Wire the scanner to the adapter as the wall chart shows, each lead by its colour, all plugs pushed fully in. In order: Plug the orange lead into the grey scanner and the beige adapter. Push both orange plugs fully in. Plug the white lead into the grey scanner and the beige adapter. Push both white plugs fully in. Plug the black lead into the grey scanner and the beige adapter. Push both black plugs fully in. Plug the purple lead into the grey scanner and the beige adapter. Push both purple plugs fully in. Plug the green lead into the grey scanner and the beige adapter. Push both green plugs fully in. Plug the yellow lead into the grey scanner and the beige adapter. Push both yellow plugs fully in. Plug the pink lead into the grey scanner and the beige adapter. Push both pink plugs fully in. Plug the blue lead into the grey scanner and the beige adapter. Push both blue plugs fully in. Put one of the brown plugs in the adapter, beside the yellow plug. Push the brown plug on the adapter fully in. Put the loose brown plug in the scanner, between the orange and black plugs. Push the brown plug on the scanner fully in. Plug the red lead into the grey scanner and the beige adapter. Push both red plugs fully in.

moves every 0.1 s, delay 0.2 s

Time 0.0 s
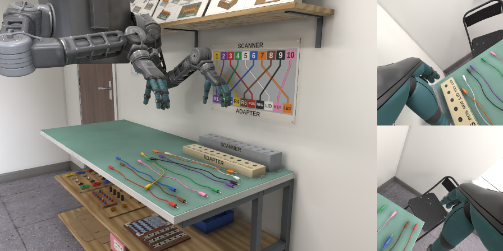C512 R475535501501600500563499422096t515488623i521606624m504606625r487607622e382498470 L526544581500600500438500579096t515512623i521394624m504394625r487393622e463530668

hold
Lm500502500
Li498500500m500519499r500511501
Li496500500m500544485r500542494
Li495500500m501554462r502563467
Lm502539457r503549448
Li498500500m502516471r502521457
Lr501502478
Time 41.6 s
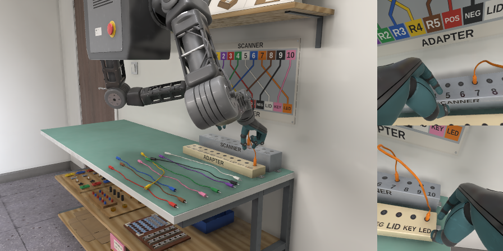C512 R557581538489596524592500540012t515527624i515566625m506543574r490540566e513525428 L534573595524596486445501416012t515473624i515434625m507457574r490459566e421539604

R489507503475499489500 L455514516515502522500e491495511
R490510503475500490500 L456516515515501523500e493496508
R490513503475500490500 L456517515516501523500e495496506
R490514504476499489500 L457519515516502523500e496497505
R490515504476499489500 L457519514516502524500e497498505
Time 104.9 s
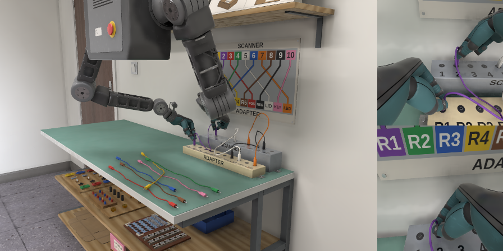C512 R533583633482582554595500532000t515537624i517553626m506543573r490540565e524534508 L506592625546582466440500420000t515463625i517448626m506456572r490460563e384531601

R499505498t502517494i503481492m500500497r500500497 L498507498t502480493m500500497
R499507497m500500497r500500497 L497508498t501486496i502512496m500500497r500499497
Rt502517494m500500497r500500497 L497508497t501490497i502508497m500500497
Rm500500497r500500497
R499507496 Li501509497m500500501r500499501
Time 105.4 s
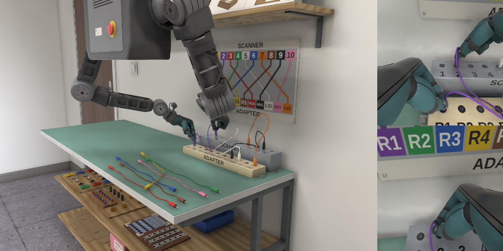C512 R533584633482581555595500532000t515537624i516552626m506543569r490540561e524534507 L506593625546582466440501420000t516463625i517449626m506456567r490459559e384531601

Rm500500497r500501498
hold
R499509495 L496509496
R498511493m500501498r500501498 L494511496
R497514492 L493513495
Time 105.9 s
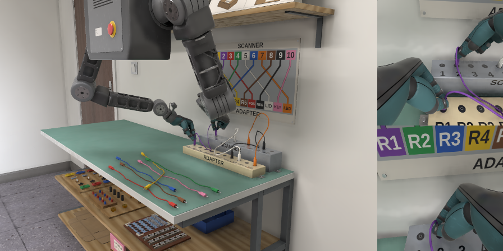C512 R533584633482581555595500532000t515537624i516552626m506544564r490541558e524534507 L506593625547582466440501420000t516463625i517449626m506456568r490458560e384531601

R497516491 L492515494
R497517491 L493515494m500500501r500501501
hold
R497516492
hold
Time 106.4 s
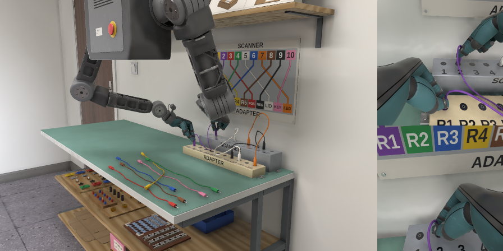C512 R533584633482581556595499532000t517536624i517552626m506545563r490542556e524535506 L506594626547581466440502420000t517463625i517449626m506456568r490459560e383531600

hold
R497517491
R496519491
R496520490
hold
hold
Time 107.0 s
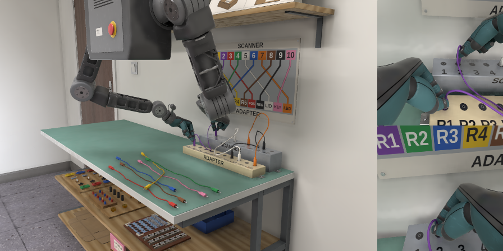C512 R533585633482581556595499532000t517537624i516552626m506545563r490542556e523535506 L506594626547581466440502420000t517463625i517449626m506456569r490459561e383531600

R499507496t500517494i503482493r499501500 L498505496i501508497
R501501499t499509496i501492496m500500503r500500503 L501501499t498496498i500501499m500500502r500500502
R501500500t499498499i499506499m500499508r500499505 L502500500t498504499i499489501m500500504r500500504
R500500500t498492500i498514500m500500508r500497507 L500500500t498508499i498483501m500500505r500500505
R499496496t498492500i498516499m500500506r500498507 L497497499t499509500i498481501
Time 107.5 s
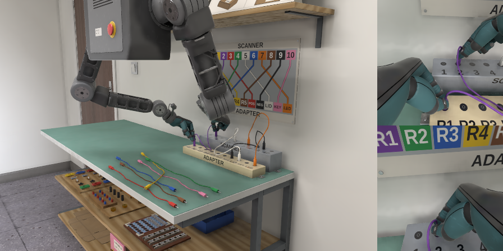C512 R534585633482582555595500532000t516535624i517551626m506544565r490542557e524535507 L506594626546582466440500420000t516464625i517449625m506456570r490459562e384531601

R498491492t499494501i499511500m500499504r500499505 L494493500t499506500i499491497
R495483485t500498500i499503500m500499503e507502484 L489486501t500502500i500498498
R490476478499500499500 L482479499i500502499
R486476470497499498500 L476476495501500501500
R484481463494498497500i500499500 L473478490503501503500
